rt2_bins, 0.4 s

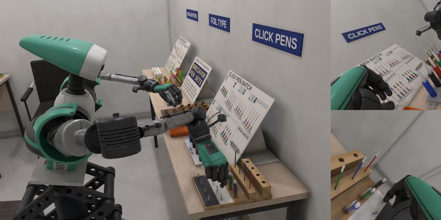R 539 -318 861, 0 -1 -100, 32 -95 0, 20, tips 15 22 124, 15 70 126, 6 44 73, -10 40 65, -21 39 59. L 503 195 939, 44 -52 -74, -56 49 -67, 8, tips 15 -35 125, 21 -58 125, 4 -59 126, -12 -59 122, -28 -61 110. Base. Camera 301 -1034 1446, 11 91 -40, 98 -16 -8

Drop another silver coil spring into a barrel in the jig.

0 128 128 125 128 128 128 206 128 130 128 128 127 128 128 128 128 129 128 128 128 128 128 128 128 128 128 128 128 233 128 128 128 128 128 128 128 128 128 128 128 128 128 128 128 128 128 128
